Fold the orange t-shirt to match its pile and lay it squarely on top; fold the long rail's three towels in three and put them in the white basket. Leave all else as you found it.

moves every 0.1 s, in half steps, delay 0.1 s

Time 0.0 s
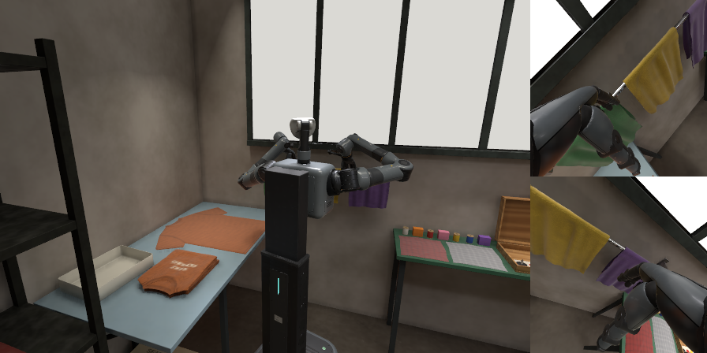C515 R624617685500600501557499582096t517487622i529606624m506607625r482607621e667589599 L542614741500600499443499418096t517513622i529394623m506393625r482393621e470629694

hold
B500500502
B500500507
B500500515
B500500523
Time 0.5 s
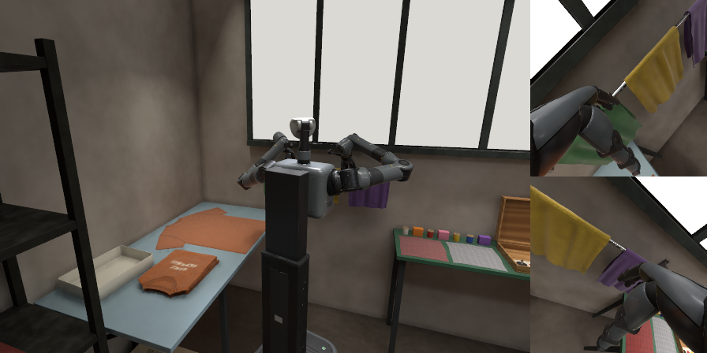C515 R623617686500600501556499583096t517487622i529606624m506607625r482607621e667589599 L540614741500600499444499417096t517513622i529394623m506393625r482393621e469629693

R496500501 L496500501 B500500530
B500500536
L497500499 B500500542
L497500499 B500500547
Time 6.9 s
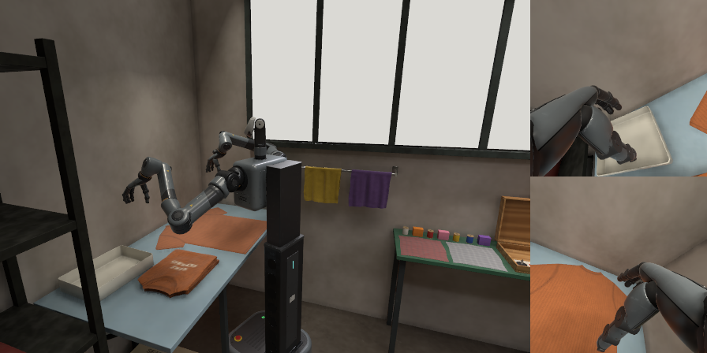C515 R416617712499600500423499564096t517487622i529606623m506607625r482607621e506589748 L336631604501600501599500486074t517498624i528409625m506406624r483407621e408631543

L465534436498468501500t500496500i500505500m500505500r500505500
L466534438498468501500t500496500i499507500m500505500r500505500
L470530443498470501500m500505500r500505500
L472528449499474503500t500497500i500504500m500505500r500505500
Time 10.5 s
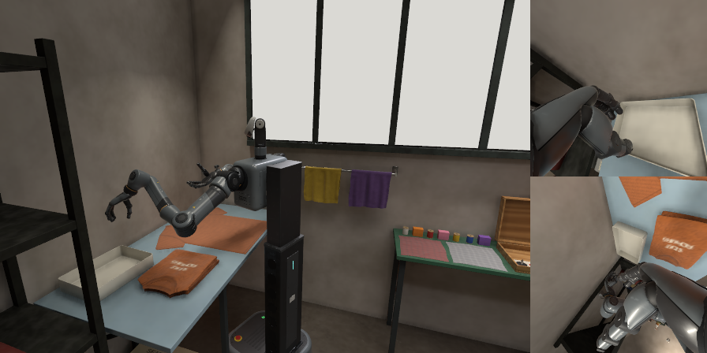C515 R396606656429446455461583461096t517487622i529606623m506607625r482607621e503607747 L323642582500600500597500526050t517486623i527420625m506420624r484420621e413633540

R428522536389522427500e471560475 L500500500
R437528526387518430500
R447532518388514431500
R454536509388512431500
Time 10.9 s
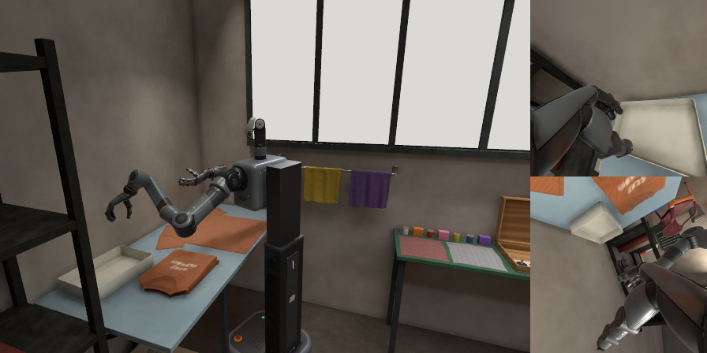C515 R380613665402478505487539409096t517487622i529606623m506607625r482607621e497620741 L323643582500600500597500526050t517486623i527420625m506420624r484420621e413633540

R460540502393512434500e482556464
R468544500402512435500e484552463
R477550496423514438500e482532470
R486558491440514437500e477514479
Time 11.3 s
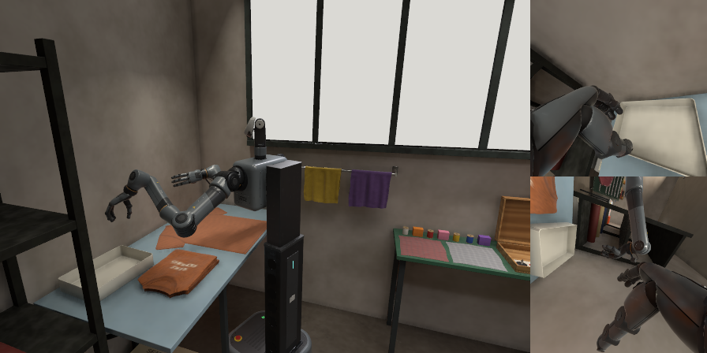C515 R372624666407536509480470407096t517487622i529606623m506607625r482607621e493631734 L323643582500600500597500526050t517486623i527420625m506420624r484420621e413633540

R496564489457514437500e475500486
R506566487473512435500e473488491
R517566487485508437500e472480494
R528560485493506443500e475478497
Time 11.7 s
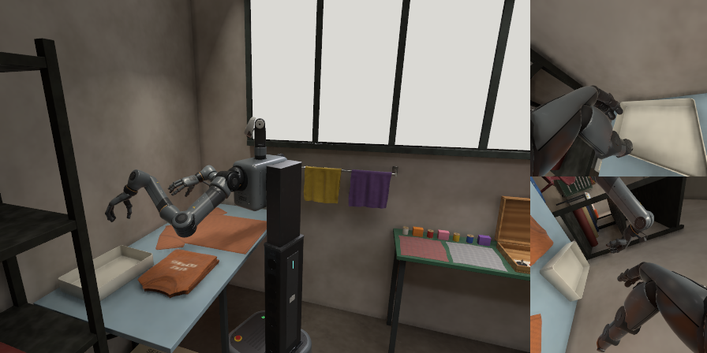C515 R372640663436577500453461421096t517487622i529606623m506607625r482607621e487632730 L323642582500600500597500526050t517486623i527420625m506420624r484420621e413633540

R535552486496504446500e476476499
R540544487498502449500
R541534489500502455500
R539526489500500461500
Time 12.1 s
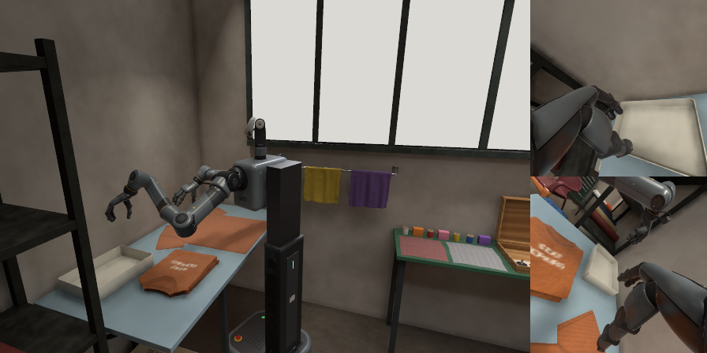C515 R381652660471596499439480424096t517487622i529606623m506607625r482607621e482627730 L323643582500600500597500526050t517486623i527420625m506420624r484420621e413633540

R537520490500500468500
R531516492501500474500
R526510494502498478500
R520506497502498484500
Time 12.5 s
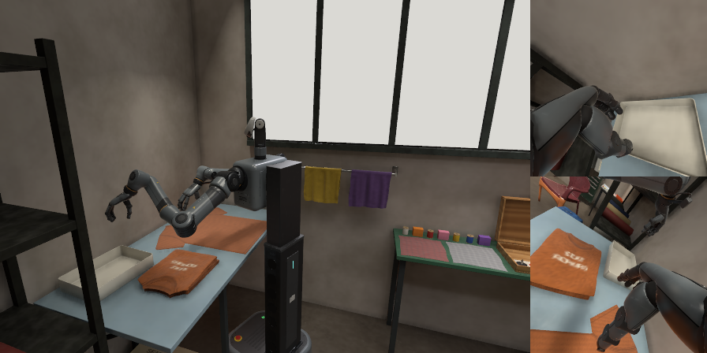C515 R390657658494600499436496424096t517487622i529606623m506607625r482607621e479624729 L323643582500600500597500526050t517486623i527420625m506420624r484420621e413633540

R512504498501500491500
hold
hold
hold
B500500495
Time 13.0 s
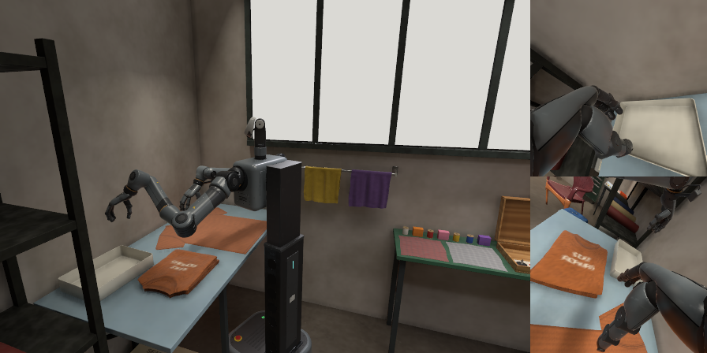C515 R392658658500600500436500423096t517487622i529606623m506607625r482607621e478623729 L323643582500600500597500526050t517486623i527420625m506420624r484420621e413633540

B500500485
B500500470
R501500504 L500498506 B500500456
B500500444
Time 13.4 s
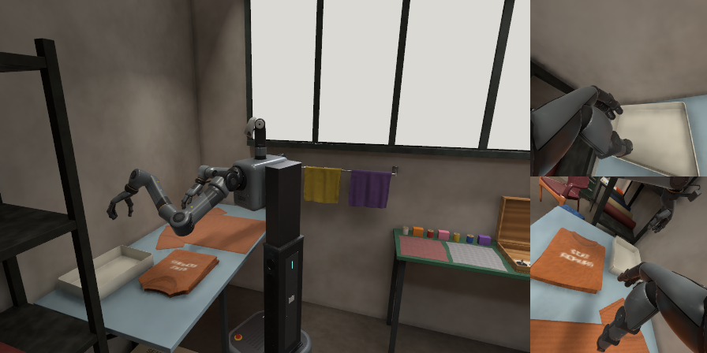C515 R394658664500600500431500427096t517487622i529606623m506607625r482607621e483623730 L321643592500600500598500520050t517486623i527420625m506420624r484420621e410633543

R502500506 B500500437
L501500502 B500500431
B500500428
B500500425
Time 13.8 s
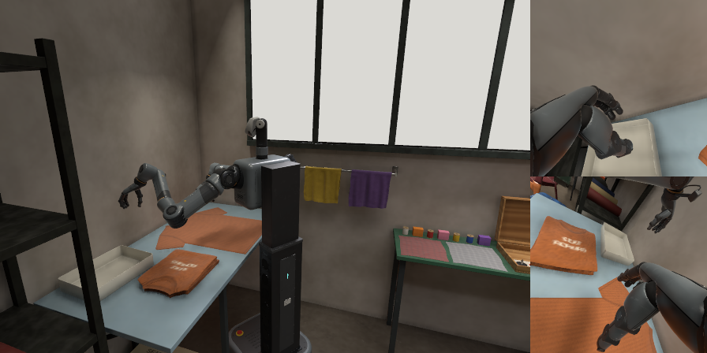C515 R405658685500600500418500442096t517487622i529606623m506607625r482607621e503623732 L319643629500600500600500501050t517486623i527420625m506420624r484420621e397633562

L503498501 B500500428
B500500433
B500500439
B500500449
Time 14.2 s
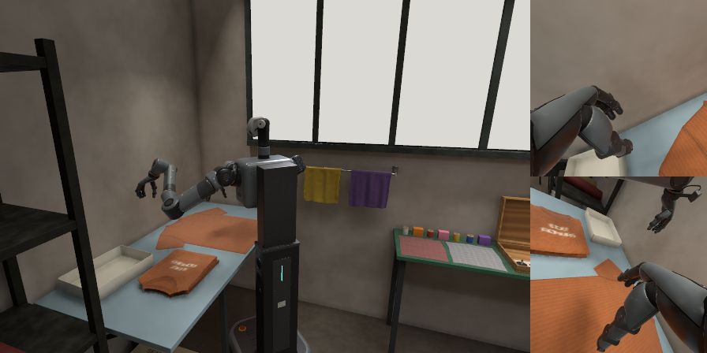C515 R421658705500600500408500461096t517487622i529606623m506607625r482607621e528623729 L326642669500600500598500479050t517486623i527420625m506420624r484420621e387633587

L499500496 B500500461
B500500475
R499500496 L498500494 B500500488
R497500497 L498500494
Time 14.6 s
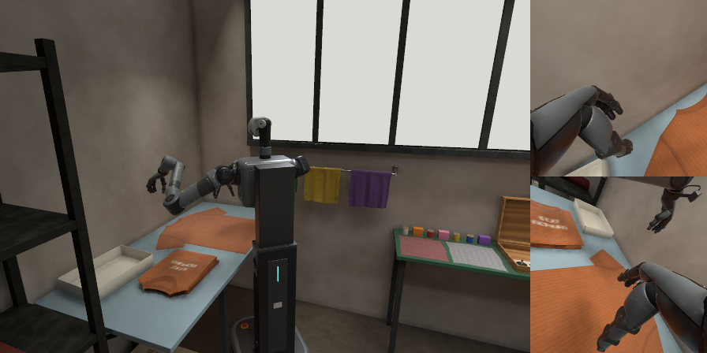C515 R431658713500600500404500471096t517487622i529606623m506607625r482607621e542623725 L332642688500600500595500469050t517486623i527420625m506420624r484420621e383633603

B500500499
B500500498
B500500495
B500500493
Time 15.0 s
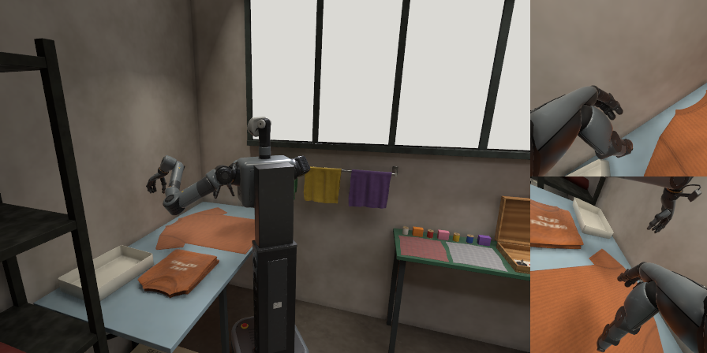C515 R431658713500600500404500472096t517487622i529606623m506607625r482607621e542623725 L332643688500600500595500468050t517486623i527420625m506420624r484420621e383633603

B500500491
B500500490
B500500489
B500500489
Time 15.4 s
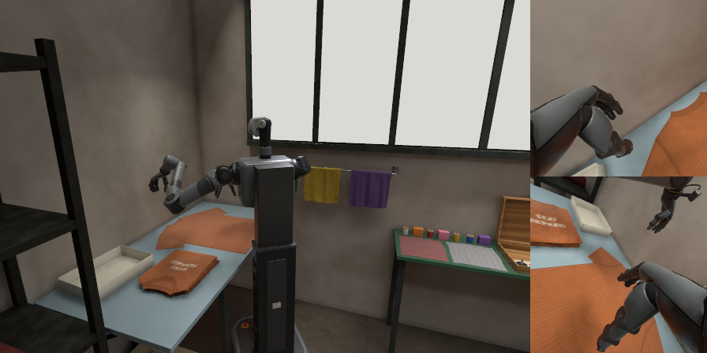C515 R434658715500600500403500474096t517487622i529606623m506607625r482607621e544623724 L334642693500600500594500466050t517486623i527420625m506420624r484420621e383633606

B500500488
B500500486
B500500485
B500500485
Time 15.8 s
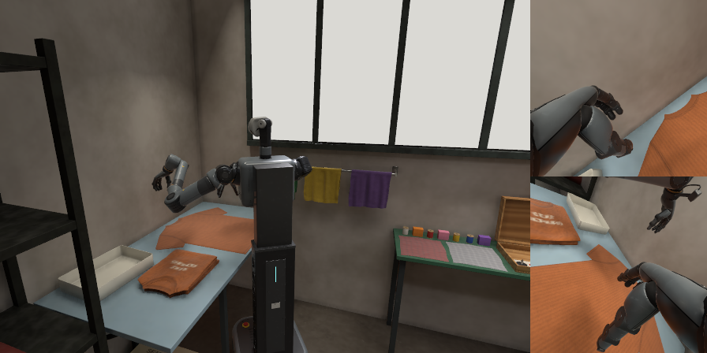C515 R437658718500600500402500478096t517487622i529606623m506607625r482607621e548623722 L337642699500600500592500462050t517486623i527420625m506420624r484420621e383633610

B500500484
B500500483
B500500483
B500500483
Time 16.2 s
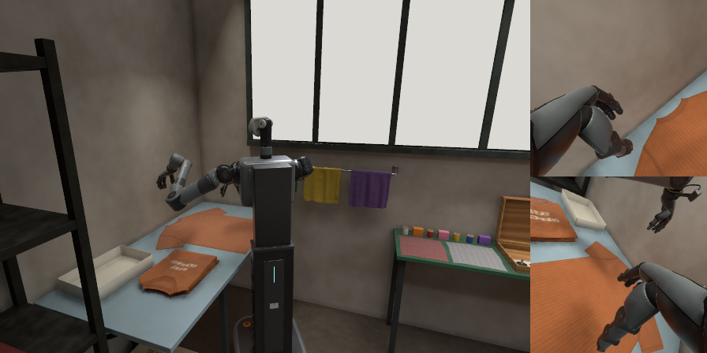C515 R442658721500600500401500483096t517487622i529606623m506607625r482607621e553623720 L341642707500600500590500457050t517486623i527420625m506420624r484420621e382633616

B500500483
B500500482
B500500483
B500500483
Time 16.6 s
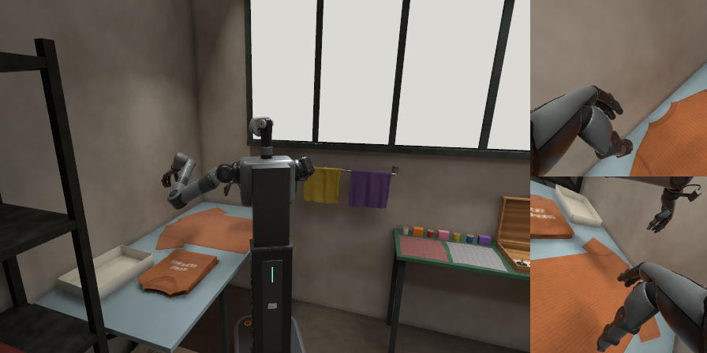C515 R448658724500600500401500488096t517487622i529606623m506607625r482607621e558623717 L346642716500600500588500453050t517486623i527420625m506420624r484420621e382633623

B500500483
B500500483
B500500485
B500500486
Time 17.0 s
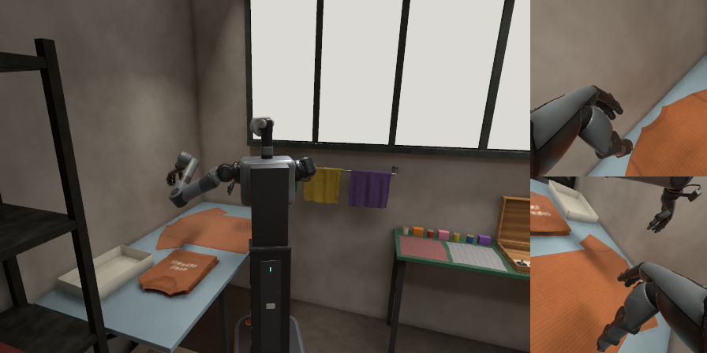C515 R453658727500600500400500493096t517487622i529606623m506607625r482607621e563623714 L351642724500600500586500448050t517486623i527420625m506420624r484420621e382633629

B500500486
B500500487
B500500488
B500500489
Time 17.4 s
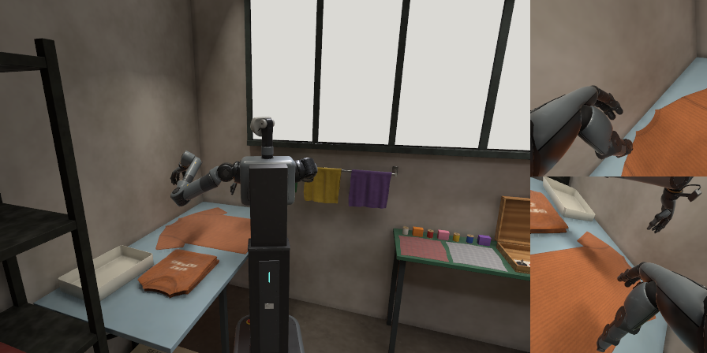C515 R458658729500600500400500498096t517487622i529606623m506607625r482607621e567623711 L355642730500600500583500445050t517486623i527420625m506420624r484420621e383633634

B500500490
B500500492
B500500494
B500500495
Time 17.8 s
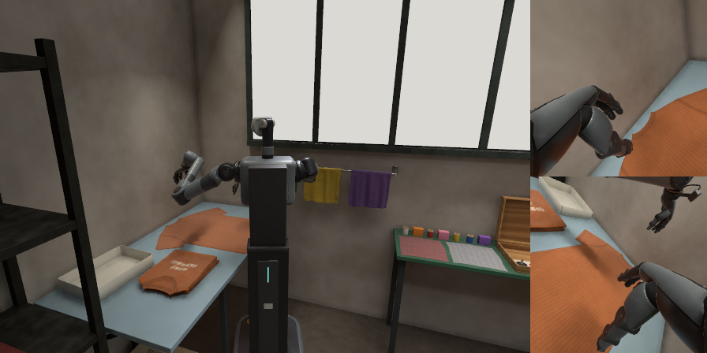C515 R461658730500600500400500500096t517487622i529606623m506607625r482607621e570623710 L358642734500600500582500442050t517486623i527420625m506420624r484420621e383633638

B500500496
hold
hold
hold
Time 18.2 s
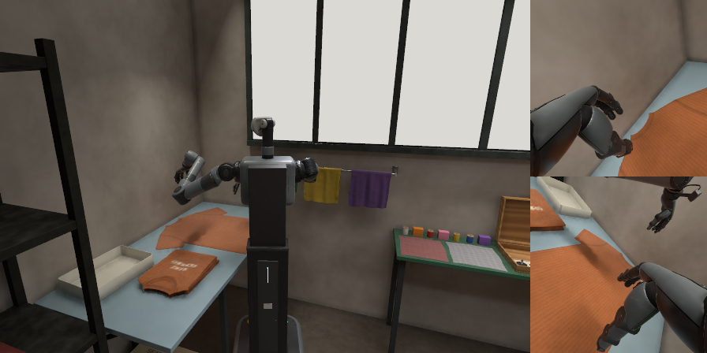C515 R462658730500600500400500501096t517487622i529606623m506607625r482607621e571623709 L359642736500600500581500442050t517486623i527420625m506420624r484420621e384633639

hold
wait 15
R500504500 L500504500
R500516500e500516500 L500516500e500516500
R500530500e500532500 L500530500e500532500
